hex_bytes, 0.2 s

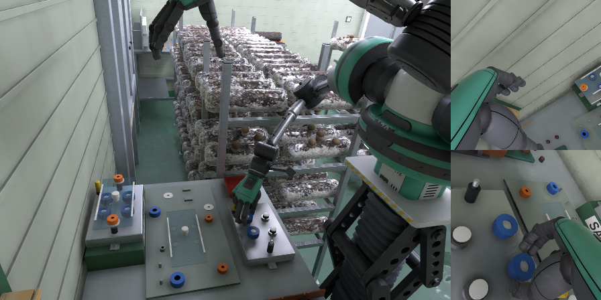R 114 665 759, 1 100 -1, -59 -1 -81, 44, tips 15 16 124, 24 76 125, 6 75 125, -10 42 58, -22 41 52. L -59 115 577, 0 100 0, 98 0 22, 96, tips 15 12 123, 21 -106 124, 4 -106 125, -13 -107 122, -28 -104 102. Base. Camera 720, 3 48 87, 100 -6 0

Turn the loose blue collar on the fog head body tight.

8028028057FF8197FA88C7FE8188008008008008008008008027FD82A8007FE822800800800800800800000800800800800800800800800800800800800800800800800800800
